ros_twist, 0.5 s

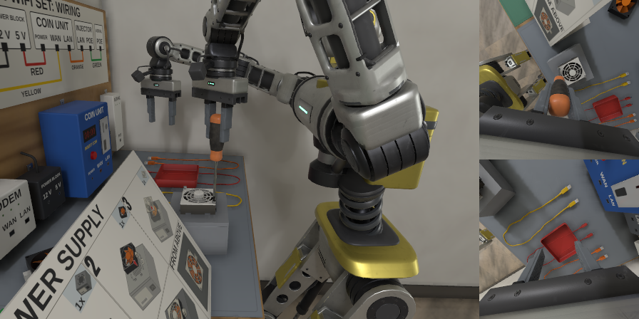R 474 -296 234, 0 0 -100, 94 -34 0, 59. L 289 2 278, 0 -1 -100, 78 -62 0, 29. Base. Camera 263 622 447, -4 -94 -34, -100 2 6

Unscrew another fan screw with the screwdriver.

right_twist: {linear: {x: 0.000, y: 0.000, z: 0.000}, angular: {x: 0.00, y: 0.00, z: 0.00}}
right_gripper: {position: 0.059}
left_twist: {linear: {x: -0.001, y: 0.000, z: 0.015}, angular: {x: -0.01, y: 0.00, z: -0.23}}
left_gripper: {position: 0.000}
cmd_vel: {linear: {x: 0.000, y: 0.000}, angular: {z: 0.000}}
